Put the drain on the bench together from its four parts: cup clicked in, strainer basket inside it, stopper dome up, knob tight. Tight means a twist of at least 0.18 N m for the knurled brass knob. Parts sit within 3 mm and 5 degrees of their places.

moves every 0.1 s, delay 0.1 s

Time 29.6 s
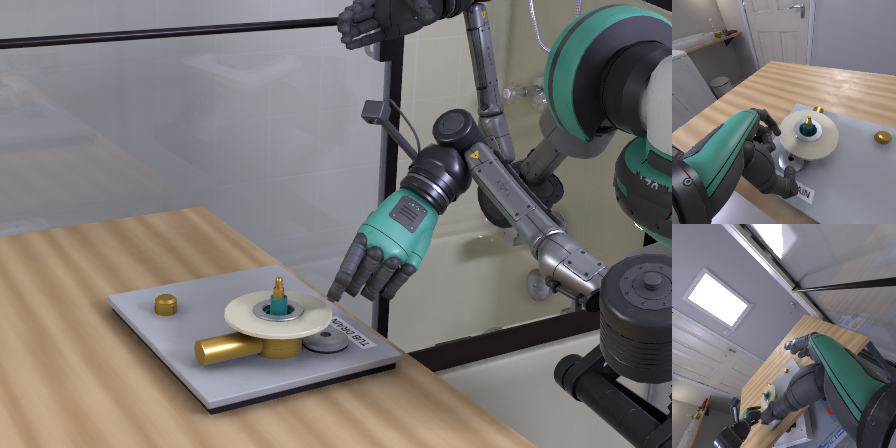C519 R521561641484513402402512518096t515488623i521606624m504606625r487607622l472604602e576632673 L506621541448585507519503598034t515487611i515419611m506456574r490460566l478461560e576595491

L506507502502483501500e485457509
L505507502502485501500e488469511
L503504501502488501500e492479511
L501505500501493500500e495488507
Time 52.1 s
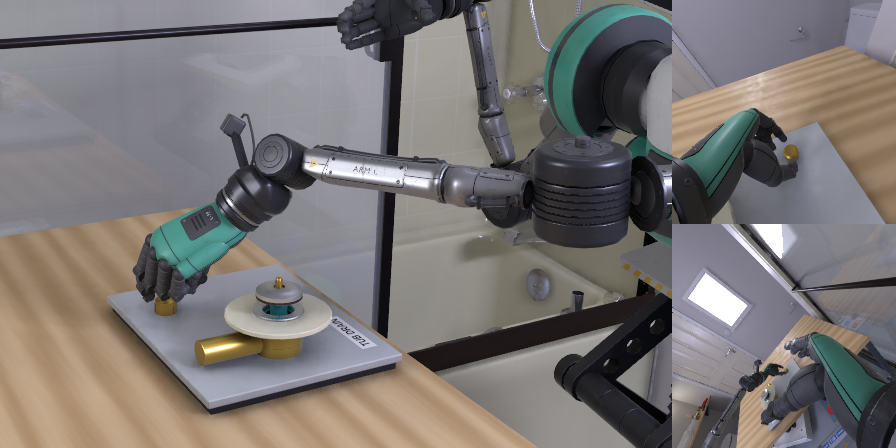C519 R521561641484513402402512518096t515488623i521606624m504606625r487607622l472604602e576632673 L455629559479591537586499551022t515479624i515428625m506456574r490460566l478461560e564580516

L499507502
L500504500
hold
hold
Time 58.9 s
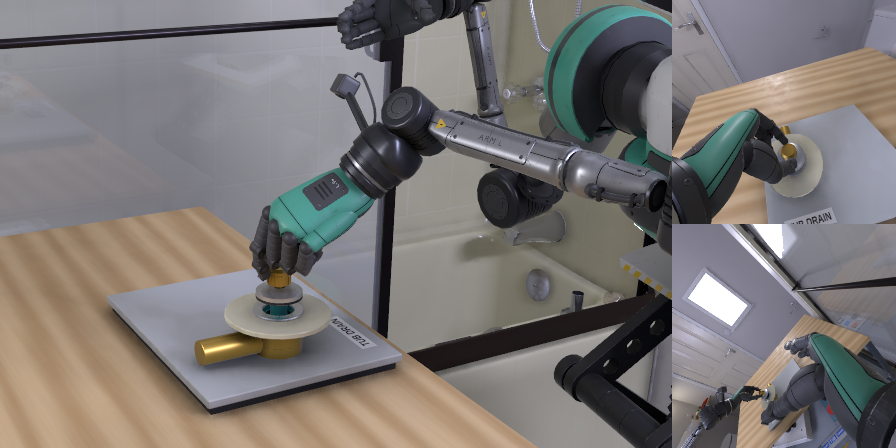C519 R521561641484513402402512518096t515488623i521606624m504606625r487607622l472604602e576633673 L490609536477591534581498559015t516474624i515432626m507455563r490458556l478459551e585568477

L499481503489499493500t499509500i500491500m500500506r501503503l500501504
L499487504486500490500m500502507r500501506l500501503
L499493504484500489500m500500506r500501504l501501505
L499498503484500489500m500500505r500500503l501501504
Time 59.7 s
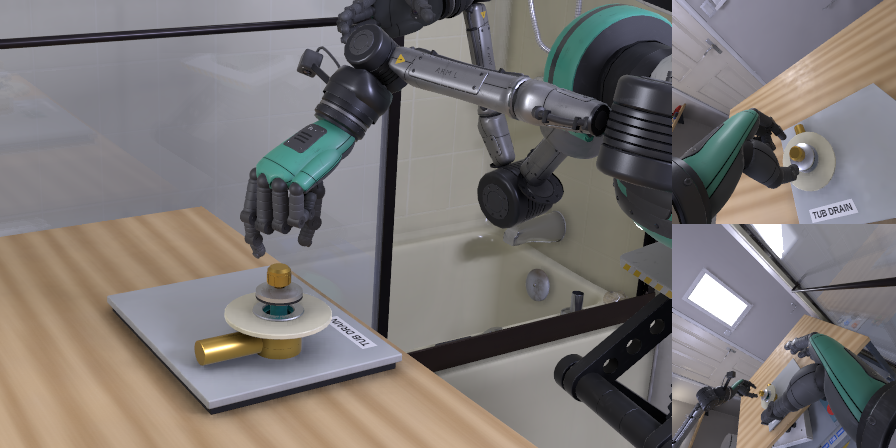C519 R521561641484513402402512518096t515488623i521606624m504606625r487607622l472604602e576632673 L490604537498600502580500560028t515483624i515423626m507456573r490460564l479461559e575558492

Lr500500502
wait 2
Lt500501500i500498500m499500501
Lt500507501i501491501m499499511
Lt500517501i504481501m498487534
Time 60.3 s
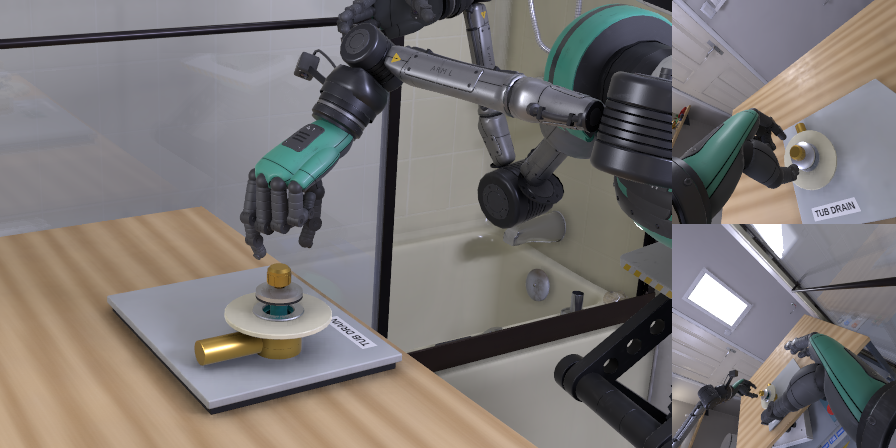C519 R521561641484513402402512518096t515488623i521606624m504606625r487607622l472604602e576632673 L490604537500600500580500560029t515483624i515422626m506456575r490460566l479461559e574558494

Lt500525499i505477499m499456547
Lt500523498i506480498m501442539
Li505489498m502452518
Lm502473503
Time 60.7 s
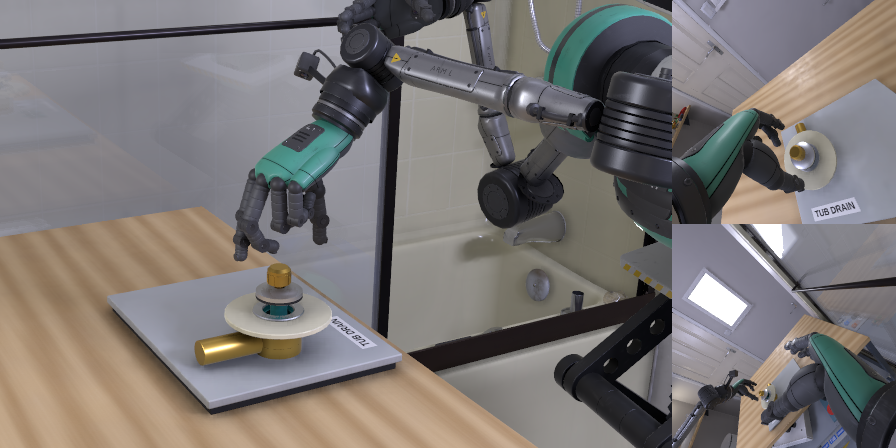C519 R521561641484513402402512518096t515488623i521606624m504606625r487607622l472604602e576632673 L490604537500600500580500560091t515509624i521396625m505410626r490460566l479461559e574558494

Li502499500m500490499
Lm500496499
L500501500t500495501i500505501m500506499
L499504500t500489502i500510501m500512500
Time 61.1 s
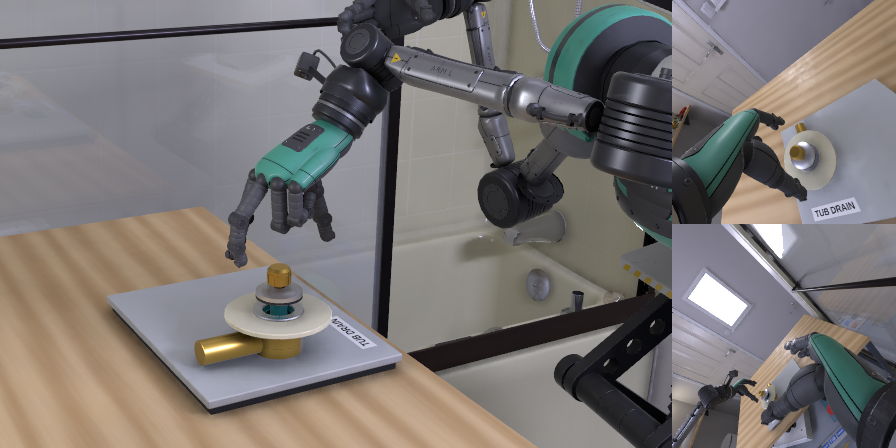C519 R521561641484513402402512518096t515488623i521606624m504606625r487607622l472604602e576632673 L490604537500600500580500560096t515512623i524395624m506394626r490460566l479461559e574558494

L499507500t500487501i500511500m500512500
L499510501t500487500m500512500
L500512501t500490500i500508499m500512500
L500513500t500489500i500511500m500512500
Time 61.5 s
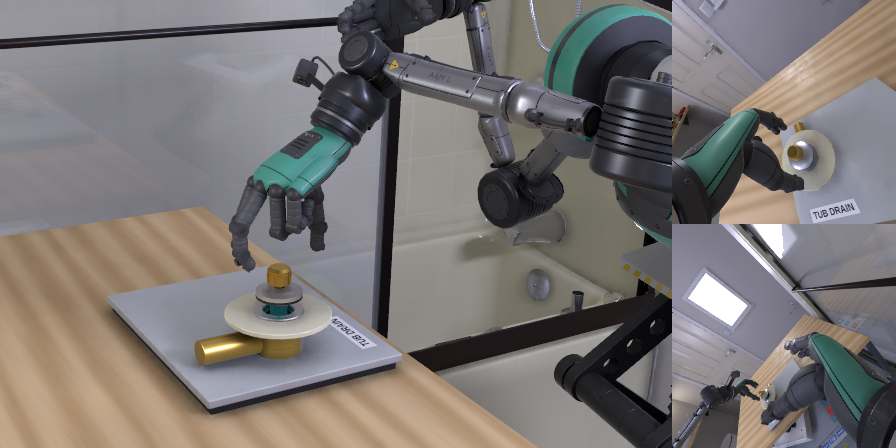C519 R521561641484513402402512518096t515488623i521606624m504606625r487607622l472604602e576632673 L490606537500600500580500560077t515499625i523407625m506407625r490460566l479461559e573559494

L500511500t500486500i500513500m500512500
L500509500i500512500m500512500
L500506500t500490500i500512500m500507500
Lt500498500i500505500m500505500
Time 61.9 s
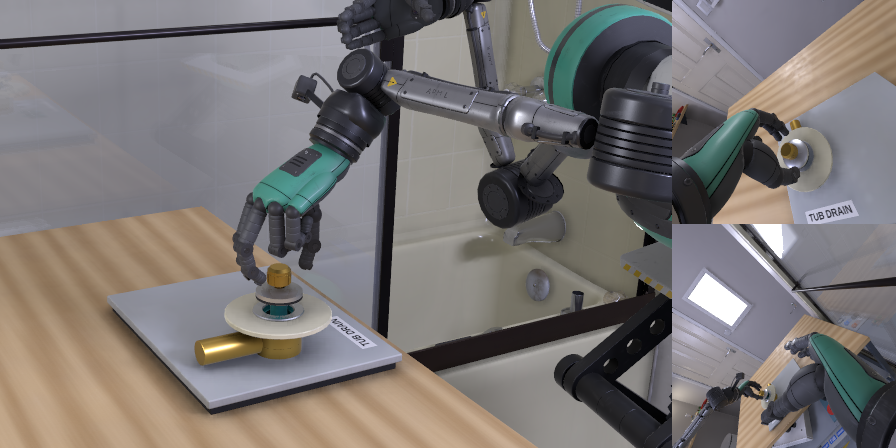C519 R521561641484513402402512518096t515488623i521606624m504606625r487607622l472604602e576632673 L489612538500600500580500560045t515483624i523422625m506424625r490460566l479461559e573562494

Lt500498500i500505500m500503500
Lt500497500i500502500
hold
Lt500499500
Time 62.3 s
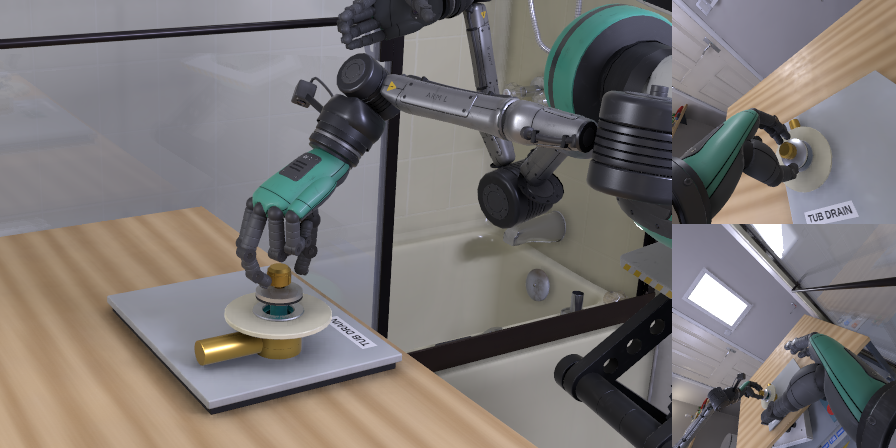C519 R521561641484513402402512518096t515488623i521606624m504606625r487607622l472604602e576632673 L489612538500600500580500560037t515480625i523428625m506428625r490460566l479461559e573562494

Lt500498500i500501500m500502500
Lt500497500i500503500m500503500
L501499500500501500500i500501500m500501500
L501499501t500492498i500504499m500503499r500499498l500500498
L501500508t500498500i500501500m500501500r500499500l500500501
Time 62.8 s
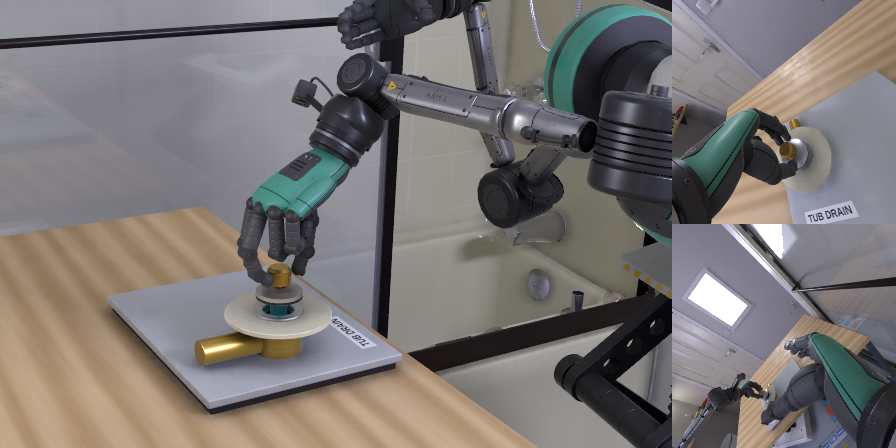C519 R521561641484513402402512518096t515488623i521606624m504606625r487607622l472604602e576632673 L490612538500600500581500559031t515476625i523431625m506430625r490460566l479461559e573562493

L502501516t500495499i500503500m500503499r500500499l500500499
L502501523t500501500i500499500m500501500r500500501l500500501e493495515
L499500523500500500500t500502500e492496517
L486500503m500508499r500500501
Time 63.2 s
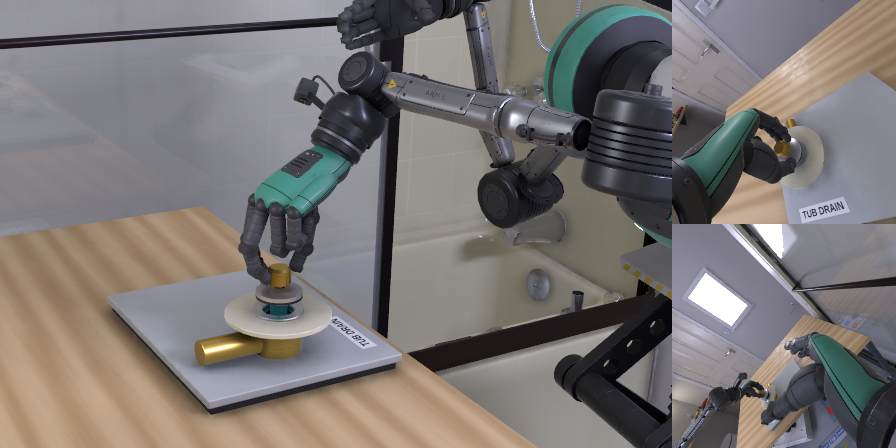C519 R520561641484513402402512518096t515488623i521606624m504606625r487607622l472604602e576632673 L490612542499600500580500559028t515472624i523433625m506425626r490460565l478461559e572561496

L474500479m500510498
L485499474m500503499
L506500485m501500500
L517499490m500498500
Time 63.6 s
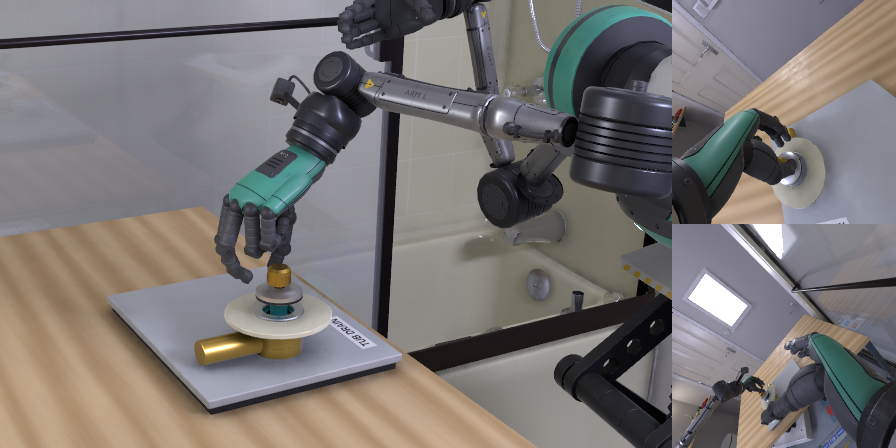C519 R521561641484513402402512518096t515488623i521606624m504606625r487607622l472604602e576633673 L483612539500600500581500559027t515475624i523431625m506434625r490460566l478461559e570563499

L515499485
L508499479t495499500
L505499478t494496500e508497487
L519500494e510495486
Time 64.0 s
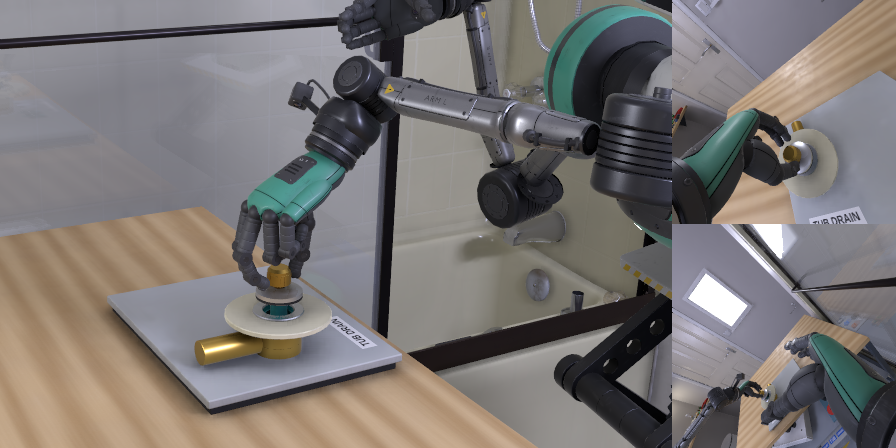C519 R521561642484513402402512518096t515488623i521606624m504606625r487607622l472604602e576633673 L488612533499600500581500559033t516480625i523431625m506432625r490460566l478461559e575562490

L533500514e509493489
L521500520t501499500
L496498515t502500500
L481500516500500499500
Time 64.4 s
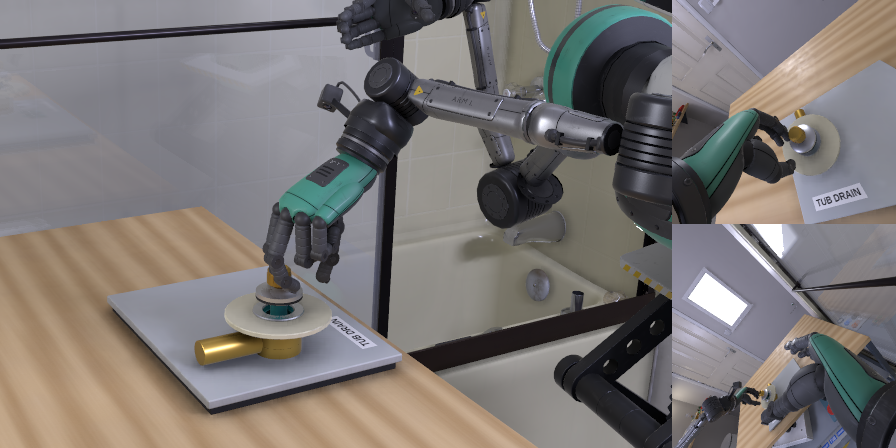C519 R521561641484513402402512518096t515488623i521606624m504606625r487607622l472604602e576632673 L497612535499600500580501559029t513474625i523430625m506432625r490460566l478461559e577560488

L479500524i501502501
L488500531i501506500
L494499527i501507500
L485499504i501502500m500509499
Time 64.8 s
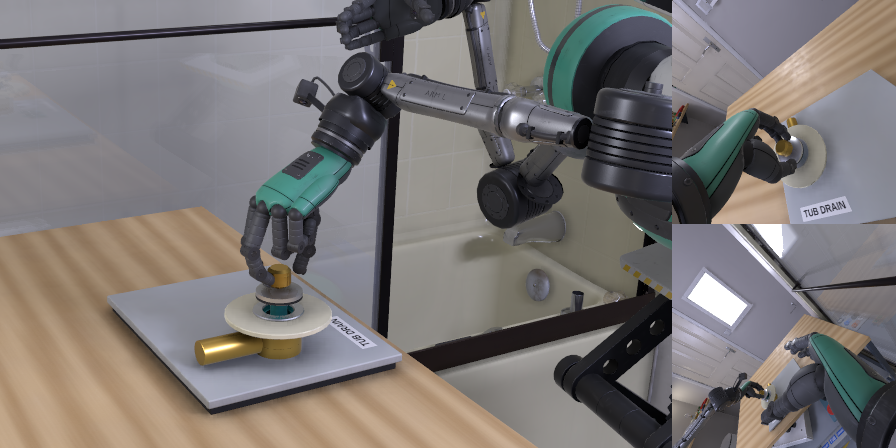C519 R520561641484513402402512518096t515488623i521606624m504606625r487607622l472604602e576632673 L490612541500600500580500560032t515474625i523431626m506424627r490460566l478461559e571561496

L473499479m500510498
L484500474i500499500m500503500e502500495
L505501485
L517500490m500499500
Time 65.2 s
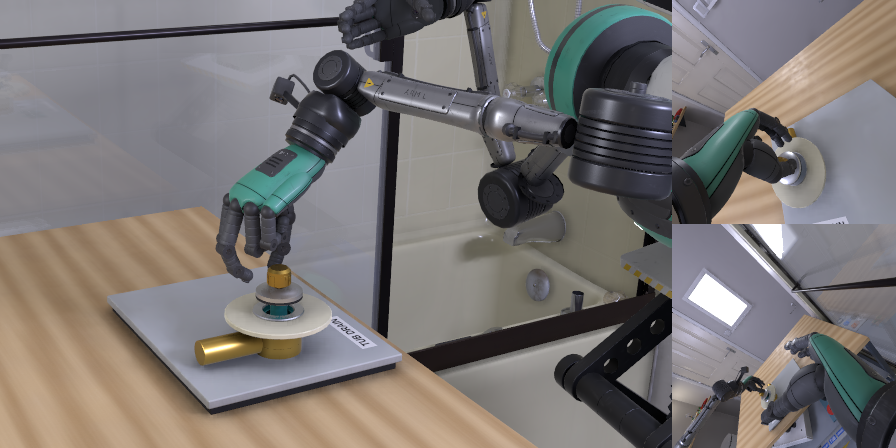C519 R521561641484513402402512518096t515488623i521606624m504606625r487607622l472604602e576633673 L483612538500600500581500559026t517474625i524432626m506433625r490460566l478461559e571562497

L516499486t496501500m500499500
L508499479
L505499477t494497499
L519500494
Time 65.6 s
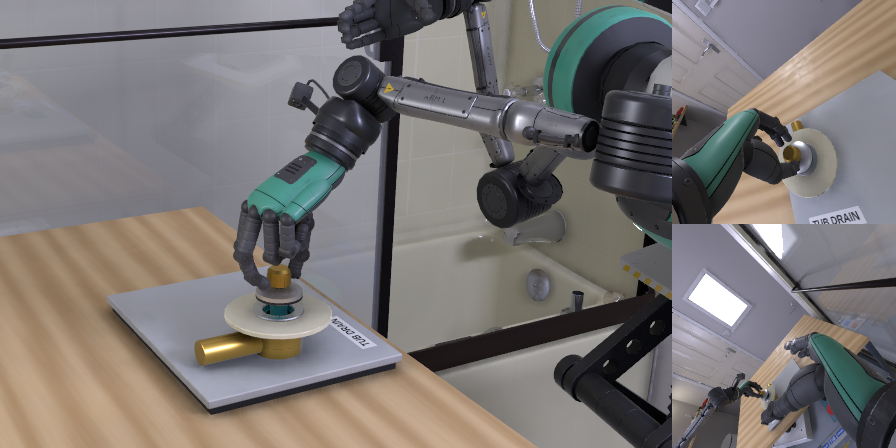C519 R521561642484513402402512518096t515488623i521606624m504606625r487607622l472604602e576633673 L488612533500600500581500559033t516480625i524432626m506432625r490460566l478461559e575562490

L533500515t499496499e509494489
L521499521t501499500
L496498514
L481500516i500502499
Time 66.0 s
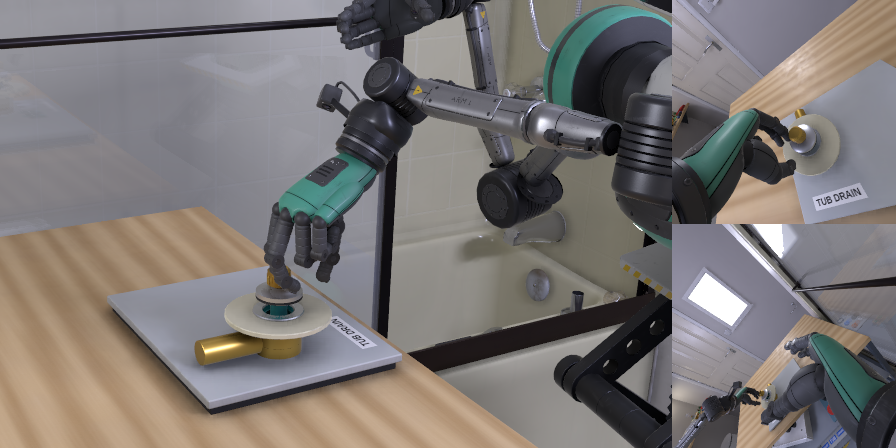C519 R521561641484513402402512518096t515488623i521606624m504606625r487607622l472604602e576632673 L497612535499600500580501560029t514475624i524430626m506432625r490460566l478461559e577560488

L479500525t501500500
L487500532i501506498
L494499528i500507498
L485499504i500502500m500509498
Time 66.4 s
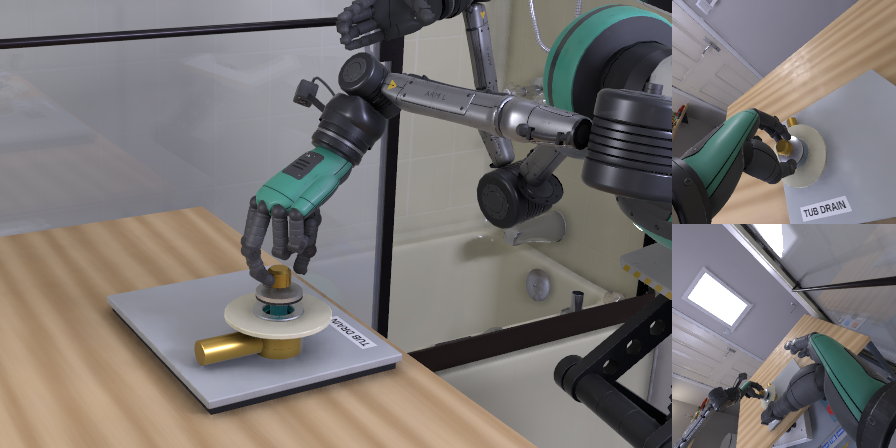C519 R520561641484513402402512518096t515488623i521606624m504606625r487607622l472604602e576632673 L490612541500600500580500560032t515474624i524431625m506424627r490460566l478461559e571561496

L473499478i500499501m500510497e497501506
L484500474m500503499e502501495
L505500485m500499500e507498486
L517500490
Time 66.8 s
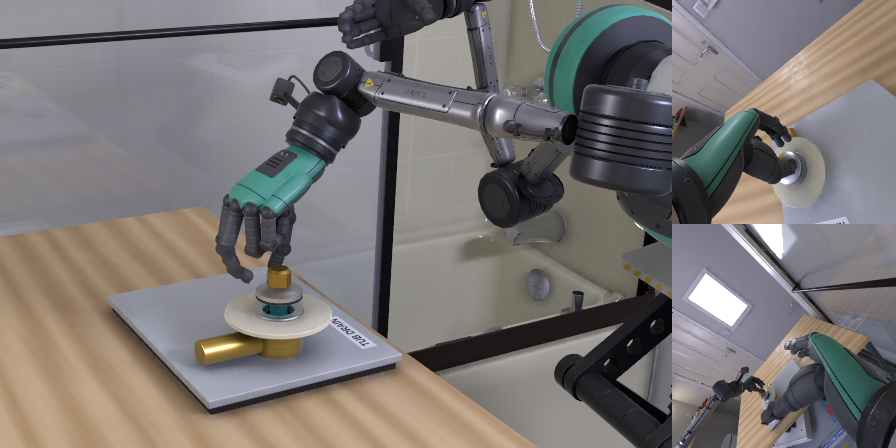C519 R521561641484513402402512518096t515488623i521606624m504606625r487607622l472604602e576632673 L483612539500600500580500559027t515474624i524432625m507433625r490460566l478461559e570562499

L515498485
L508499479t495499500
L504499478t494497499
L518500495t496494499
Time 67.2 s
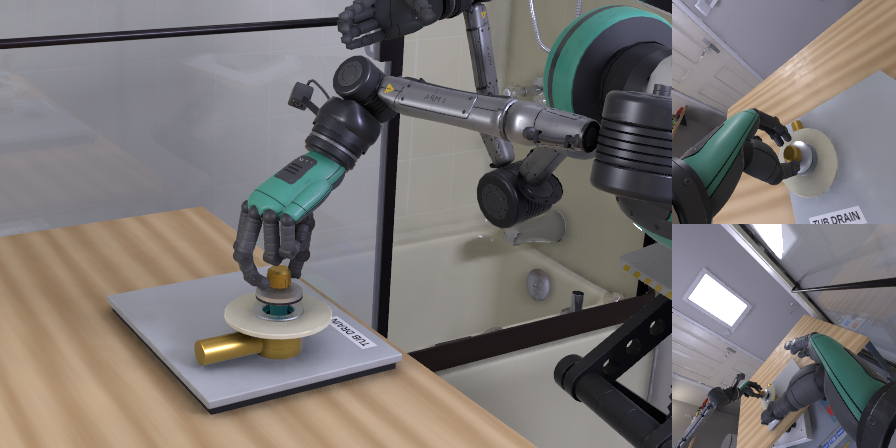C519 R521561642484513402402512518096t515488623i521606624m504606625r487607622l472604602e576633673 L489612533500600500581500559033t516479625i524432626m506432625r490460566l478461559e575562490

L533500515e509494489
L521499520t501499500
L496498514
L481500516t502501500
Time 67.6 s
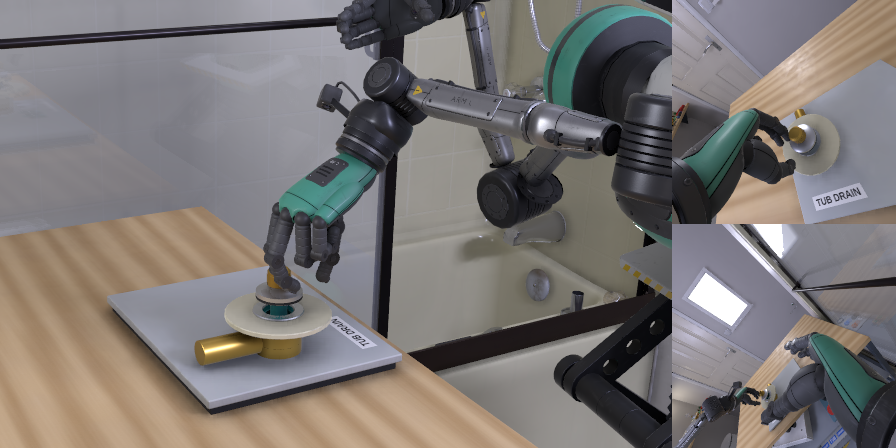C519 R521561641484513402402512518096t515488623i521606624m504606625r487607622l472604602e576632673 L497612535499600500580501560029t513474624i523429626m506432625r490460566l478461559e577560488

L479499524i501502499
L487499531i501506499
L494499528i501507498
L485499505i500502500m500509498
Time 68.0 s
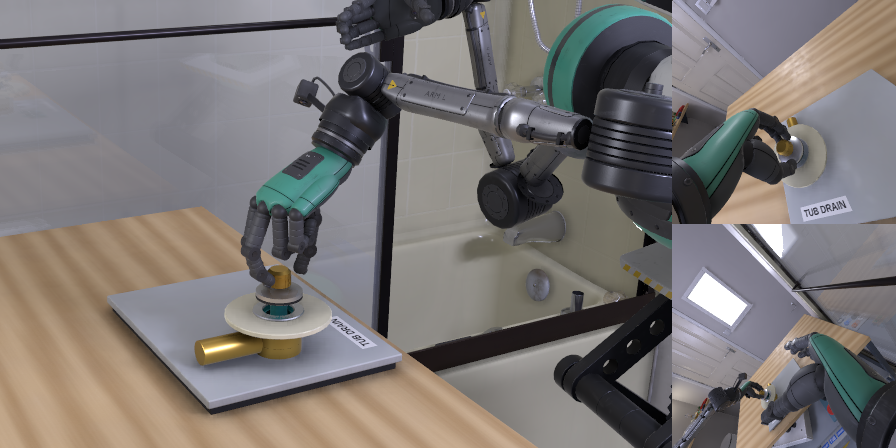C519 R520561641484513402402512518096t515488623i521606624m504606625r487607622l472604602e576632673 L490612543500600500580500560033t515475624i523432625m506423627r490460566l478461559e570562498

L473499479m500511497e497502506
L484499473i500499500m500504499
L505500485i500499500m500499500
L518499497m500498501
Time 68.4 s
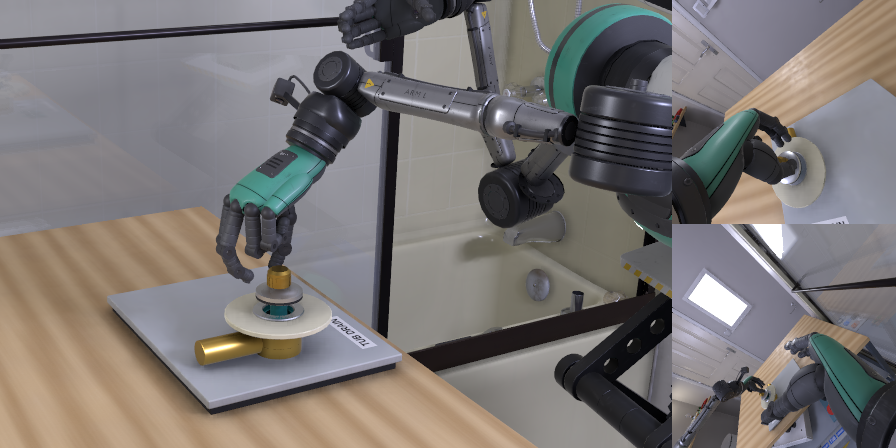C519 R521561641484513402402512518096t515488623i521606624m504606625r487607622l472604602e576632673 L483612539500600500580500559027t515475624i524433625m506434624r490460566l478461559e570562499

L518499499t497500500
L512499499t496499500
Lt499500500
hold
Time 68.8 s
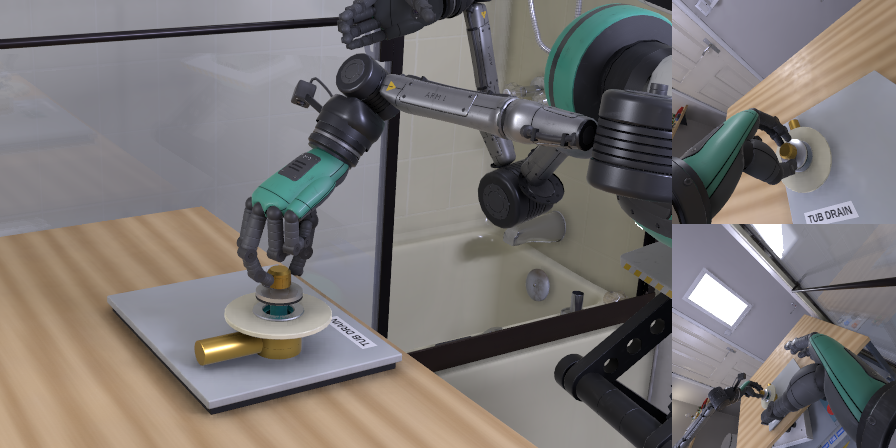C519 R521561641484513402402512518096t515488623i521606624m504606625r487607622l472604602e576632673 L490612538500600500580500559028t515475624i524432625m506432625r490460566l478461559e573562494

hold
L500499500
hold
hold
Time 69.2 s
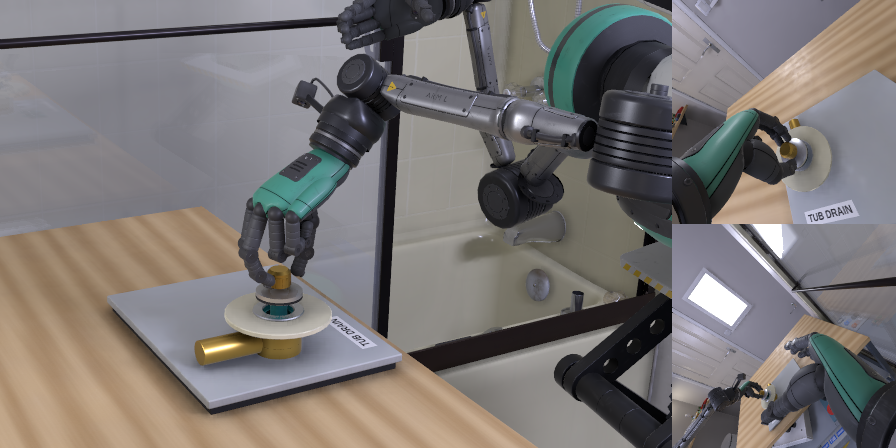C519 R521561641484513402402512518096t515488623i521606624m504606625r487607622l472604602e576632673 L489612537500600500580500559028t515475624i524432625m506432625r490460566l478461559e573562494

L500499500
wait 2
L501499508
L502499516
L503500523
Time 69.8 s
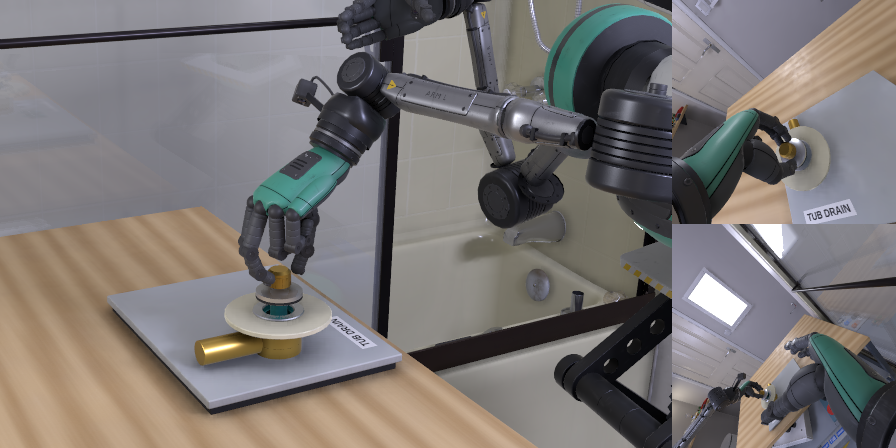C519 R521561641484513402402512518096t515488623i521606624m504606625r487607622l472604602e576632673 L490612540500600500580500560030t515475624i524432625m506428626r490460566l478461559e572561495

L500500523
L485501503m500510497e494500512
L473500480m499512497e497501506
L485499474m500504499
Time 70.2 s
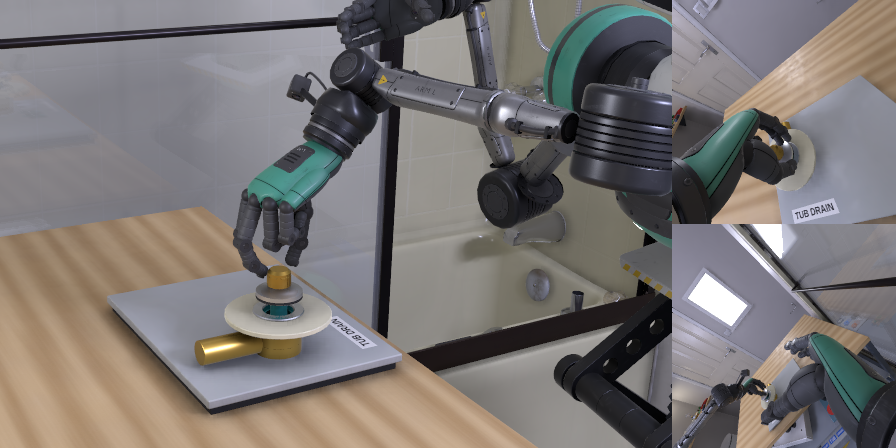C519 R521561642484513402402512518096t515488623i521606624m504606625r487607622l472604602e576633673 L484612541500600500581500559028t515475624i524432625m506433625r490460566l478461559e570562500

L506500484m500499500
L517499489m500498501
L516499485t497500500m500498501
L508500479t494499500
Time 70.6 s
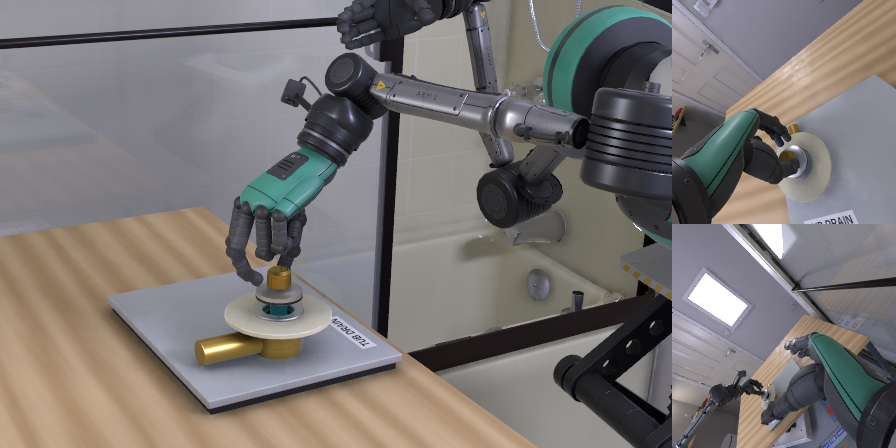C519 R521561642484513402402512518096t515488623i521606624m504606625r487607622l472604602e576633673 L488612536500600500581500559031t519478625i524432625m506432625r490460566l478461559e573562494

L505500478
L518501494t496494499
L533500514t499496499e509493489
L521499520t501499500
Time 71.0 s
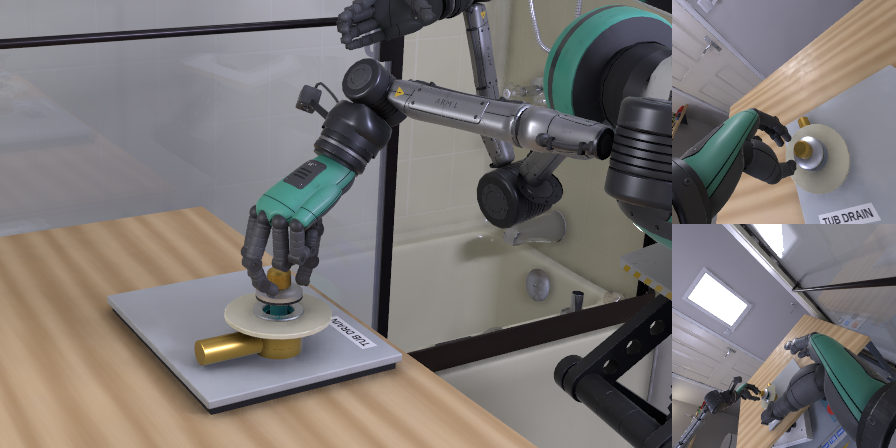C519 R520561641484513402402512518096t515488623i521606624m504606625r487607622l472604602e576633673 L495612533500600500581500559028t513474624i524432625m506432626r490460566l478461559e577561488

L496498515
L481500516
L479500524i501502500
L488500531
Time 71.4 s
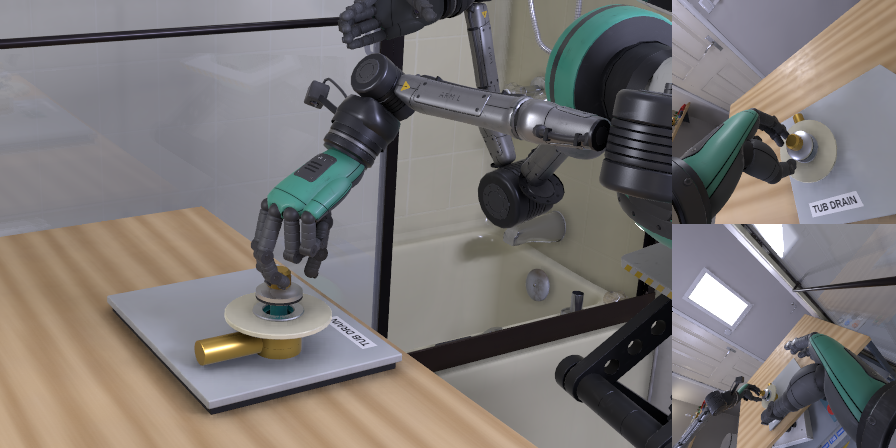C519 R521561640484513402402512518096t515488623i521606624m504606625r487607622l472604602e576633673 L492612537500600500580500560031t514474624i523426626m506432626r490460566l478461559e575561491

L494500528i501507499
L485499505i501502500m500509498
L474499479m500511497
L484500474i500499500m500503499e503499495
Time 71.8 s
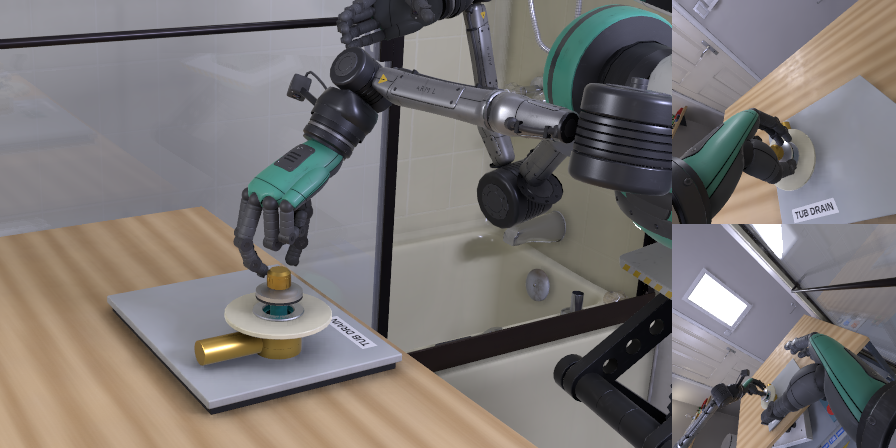C519 R521561642484513402402512518096t515488623i521606624m504606625r487607622l472604602e576633673 L486611543500600500580500559028t514474624i524433625m506431626r490460566l478461559e570562499

L505501484m500499500e507498486
L516499490e510496482
L516500486
L508499478t494500499
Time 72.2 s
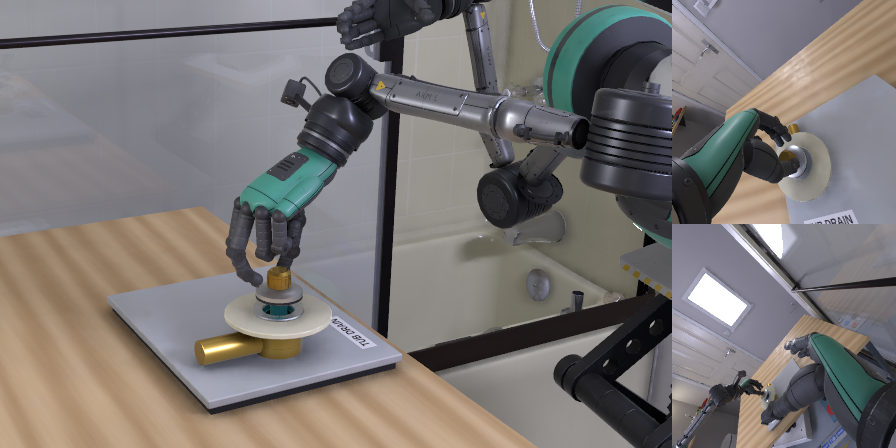C519 R521561642484513402402512518096t515488623i521606624m504606625r487607622l472604602e576633673 L487612537500600500581500559030t520476625i524432625m506432625r490460566l478461559e572562495

L505501477t493497499
L518500494t495494499
L533500516t499496499
L521499520t502499500
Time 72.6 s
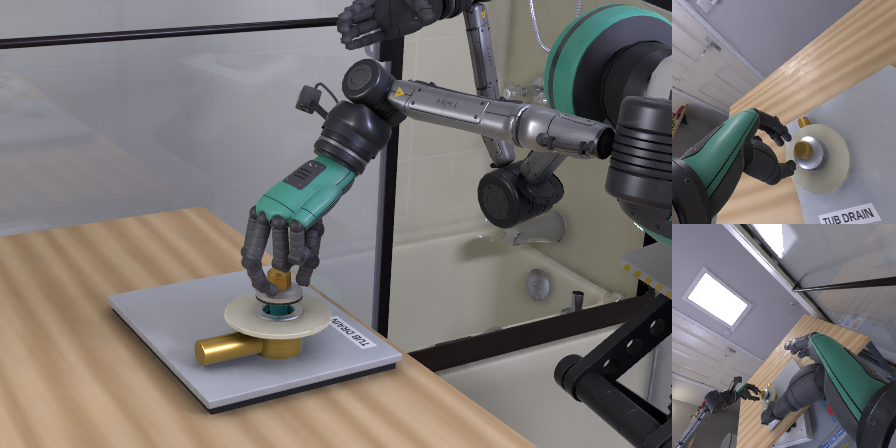C519 R520561641484513402402512518096t515488623i521606624m504606625r487607622l472604602e576632673 L495612533500600500581500559028t513474624i524432625m506431625r490460566l478461559e577561488

L496499514e493496512
L481500517i500502500
L479499525
L488500532i501506499
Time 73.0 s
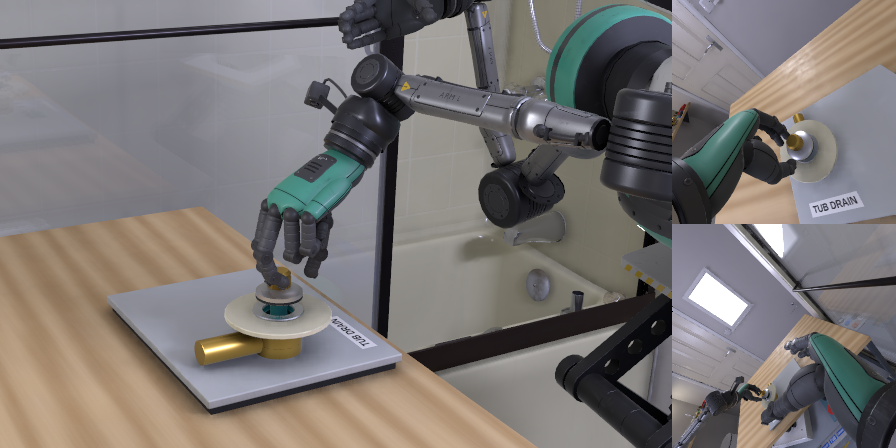C519 R521561640484513402402512518096t515488623i521606624m504606625r487607622l472604602e576632673 L492612537500600500580500560031t515474624i523425626m506431625r490460566l478461559e575560491

L494500528i500507499
L485500505i500502500m501509498
L474500479i500499500m500511497
L484500473m500504499
